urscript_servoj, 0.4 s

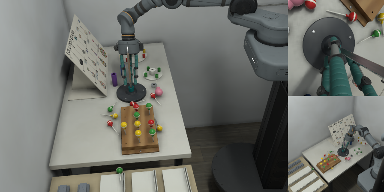R joints 41 -32 79 48 7 71 135, 666 -58 66, -1 40 -92, -3 92 40, 40. Torso joints 849. Base. Camera 512 1086 906, 6 -77 -63, -100 -4 -4
servoj([0.7100, -0.5628, 1.3715, 0.8418, 0.1206, 1.2417, 2.3622])
rq_move(176)
set_torso([0.849])
set_base([0.000, 0.000, 0.0000])

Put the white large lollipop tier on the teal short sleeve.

servoj([0.7071, -0.5583, 1.3689, 0.8395, 0.1168, 1.2488, 2.3601])
set_base([0.000, 0.000, 0.0004])
